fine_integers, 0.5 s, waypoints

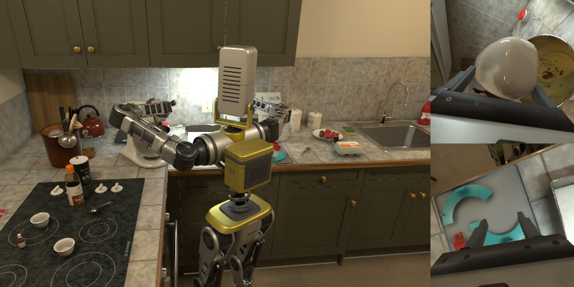R 417 -439 116, -35 27 -90, 60 80 0, 64. L 604 99 300, 92 -6 -40, -40 -5 -92, 110. Base. Camera -845 733 842, 73 -53 -42, -59 -81 1
41673,-43857,11586,-8493,-25640,-2030,6436,60424,9910,30038,-15277,15183,-10705,11000,0,0,0

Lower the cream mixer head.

41578,-43855,11592,-8493,-25653,-2043,6436,59719,9576,29951,-14367,14751,-10746,11000,-9,-6,-3
